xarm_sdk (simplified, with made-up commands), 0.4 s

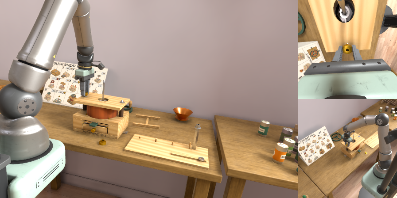R 480 21 180, 0 0 -100, -100 0 0, 30. Base. Camera -475 -470 499, 94 16 -30, 20 -98 10
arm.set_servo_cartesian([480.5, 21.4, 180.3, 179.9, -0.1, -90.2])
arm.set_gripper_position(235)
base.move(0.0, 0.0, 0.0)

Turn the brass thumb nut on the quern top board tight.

arm.set_servo_cartesian([480.7, 21.0, 180.2, 179.9, -0.1, -140.7])
arm.set_gripper_position(166)
